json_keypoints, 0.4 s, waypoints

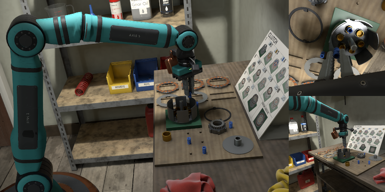R 738 9 134, 1 -1 -100, -95 -31 -1, 13. Camera 402 -1146 793, 12 87 -48, 97 -20 -13
{"arm": {"points": [737.2, 9.5, 253.9, 753.8, 13.9, 134.0, 722.5, 3.7, 133.9]}}

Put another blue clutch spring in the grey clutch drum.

{"arm": {"points": [691.0, 33.2, 247.3, 704.9, 37.4, 127.2, 676.2, 28.9, 127.3]}}
